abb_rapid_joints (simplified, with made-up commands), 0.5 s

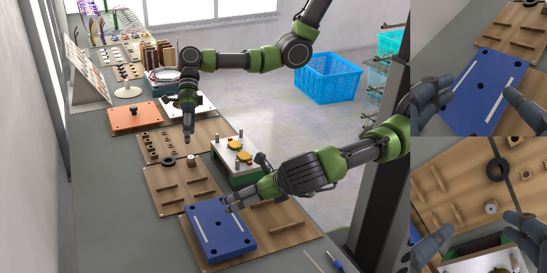R joints 11 18 77 47 -84 97, 617 -224 135, 10 12 -99, -33 -93 -15, 62, tips 0 -40 146, 12 39 146, -12 38 146. L joints 5 9 80 44 -95 3, 595 117 121, 61 -49 -63, -78 -51 -36, 61, tips 0 40 146, 12 -39 146, -12 -39 147. Torso joints 784. Base. Camera 888 746 737, -27 -81 -52, -94 34 -3
T_ROB_R: MoveAbsJ [11.0,18.3,76.6,47.5,-84.5,97.3], v10, fine, tool0;
T_ROB_R: g_MoveTo 61.5;
T_ROB_R: Set_thumb [0.0,-40.0,145.6];
T_ROB_R: Set_index [11.5,38.8,146.3];
T_ROB_R: Set_middle [-11.5,38.5,146.4];
T_ROB_L: MoveAbsJ [5.3,8.5,80.1,44.0,-94.8,3.4], v10, fine, tool0;
T_ROB_L: g_MoveTo 61.5;
T_ROB_L: Set_thumb [0.0,39.8,145.8];
T_ROB_L: Set_index [11.5,-38.8,146.5];
T_ROB_L: Set_middle [-11.5,-38.8,146.7];
Set_torso [783.6];
Set_base [0.0,0.0,0.0];

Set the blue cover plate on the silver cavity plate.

T_ROB_R: MoveAbsJ [-1.4,19.3,68.3,55.6,-76.7,87.1], v300, fine, tool0;
T_ROB_R: g_MoveTo 62.1;
T_ROB_R: Set_thumb [0.0,-40.3,145.7];
T_ROB_R: Set_index [11.5,39.1,146.1];
T_ROB_R: Set_middle [-11.5,38.8,146.4];
T_ROB_L: MoveAbsJ [8.1,12.3,74.4,54.4,-86.5,40.8], v100, fine, tool0;
T_ROB_L: g_MoveTo 62.4;
T_ROB_L: Set_thumb [0.0,40.6,145.6];
T_ROB_L: Set_index [11.5,-38.9,146.4];
T_ROB_L: Set_middle [-11.5,-39.1,146.7];
Set_base [0.0,-0.1,0.0];
